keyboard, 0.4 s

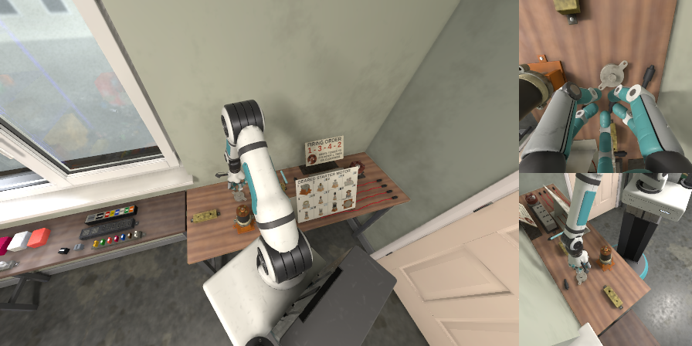R -130 849 613, 0 100 0, 69 0 72, 27, tips 0 -23 146, 19 -7 145, 12 17 145, -12 16 145, -19 -6 145. Base. Camera 1008, 0 77 64, 100 0 0

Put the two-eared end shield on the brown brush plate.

> a5 f65 w16 e4 x4 thumb 0 0 1 index 4 -1 2 middle 2 4 2 ring -3 3 2 little -4 -1 2
